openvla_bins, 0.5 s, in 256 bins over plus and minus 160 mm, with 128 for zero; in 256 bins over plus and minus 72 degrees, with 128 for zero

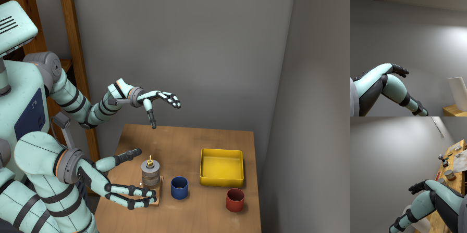R -57 100 699, 95 -14 28, 29 68 -68, 81, tips 13 -10 103, 18 89 104, 3 90 105. L -30 -2 1180, 50 78 -37, -68 62 39, 81, tips 13 10 103, 20 -89 104, 5 -89 105. Base. Camera 965, -1 -79 -61

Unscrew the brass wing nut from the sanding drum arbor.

128 128 128 128 128 128 255 128 128 128 128 128 128 128 128 128 121 139 123 155 150 120 255 128 128 128 128 128 128 128 128 128 128 128 128
